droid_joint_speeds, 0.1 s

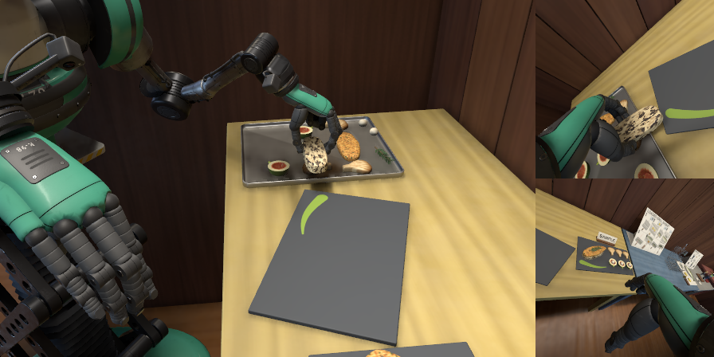R joints 84 63 -65 128 62 -87 61, 466 -182 226, 0 0 -100, 100 0 0, 96, tips 15 -12 123, 21 106 124, 4 106 125, -13 107 122, -28 104 102. L joints -6 36 18 132 20 -93 39, 405 393 78, 0 0 -100, -84 -54 0, 39, tips 15 -19 124, 24 -73 125, 6 -73 125, -10 -42 56, -22 -42 51. Torso joints 257. Base. Camera 773 -359 504, -47 72 -51, 85 52 -4

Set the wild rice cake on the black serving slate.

[0.00, 0.00, 0.00, 0.00, 0.00, 0.00, 0.00, 0.00, 0.000, 0.000, 0.000, 0.000, 0.000, 0.000, 0.000, 0.000, 0.000, 0.000, 0.000, 0.000, 0.000, 0.000, 0.000, 1.01, -0.12, -1.06, -0.51, -0.58, -0.41, 0.59, 0.75, -0.012, -0.007, -0.005, 0.000, 0.000, 0.000, 0.000, 0.000, 0.000, 0.000, 0.000, 0.000, 0.000, 0.000, 0.000, 0.000, 0.000, 0.000, 0.00]
